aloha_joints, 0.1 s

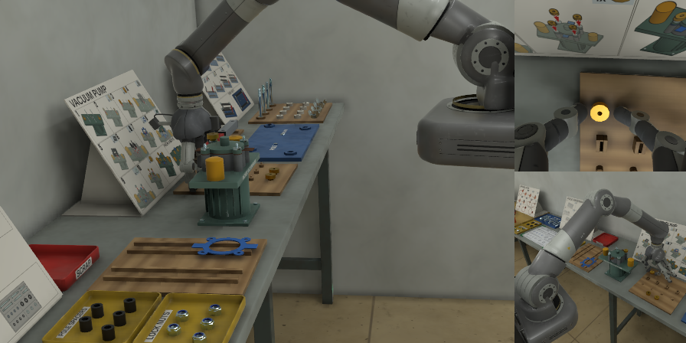R joints -15 55 -22 76 6 62 50, 722 21 32, 0 0 -100, 21 -98 0, 34, tips 0 -29 176, 30 124 158, 0 28 178, -30 124 158. Torso joints 724. Base. Camera -160 1557 541, 41 -87 -27, -91 -41 -6
[-0.262, 0.967, -0.377, 1.328, 0.099, 1.077, 0.871, 0.23, 0.000, -0.029, 0.176, 0.030, 0.124, 0.158, 0.000, 0.028, 0.178, -0.030, 0.124, 0.158, 0.724, 0.000, 0.000, 0.000]

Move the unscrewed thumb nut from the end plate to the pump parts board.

[-0.265, 0.957, -0.381, 1.332, 0.096, 1.086, 0.877, 0.23, 0.000, -0.029, 0.176, 0.030, 0.125, 0.157, 0.000, 0.030, 0.178, -0.030, 0.125, 0.157, 0.724, 0.000, 0.000, 0.000]
